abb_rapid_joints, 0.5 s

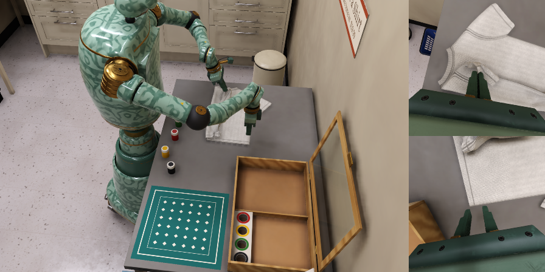R joints 75 14 -83 66 102 -101 83, 544 -81 73, -1 0 -100, 0 100 0, 26. L joints 51 51 -75 126 62 -99 104, 418 199 71, 41 0 -91, 1 -100 0, 2. Torso joints 352. Base. Camera 498 -1273 1261, -9 69 -72, 99 11 -1
T_ROB_R: MoveAbsJ [75.2,14.0,-82.9,66.2,102.3,-100.8,83.0], vmax, fine, tool0;
T_ROB_R: g_MoveTo 26.2;
T_ROB_L: MoveAbsJ [51.3,50.5,-75.2,126.1,62.3,-98.6,104.4], vmax, fine, tool0;
T_ROB_L: g_MoveTo 1.8;
Set_torso [352.1];
Set_base [0.0,0.0,0.0];

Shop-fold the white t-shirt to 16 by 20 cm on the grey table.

T_ROB_L: MoveAbsJ [59.7,52.5,-73.1,131.5,87.2,-110.1,109.9], vmax, fine, tool0;
T_ROB_L: g_MoveTo 0.0;
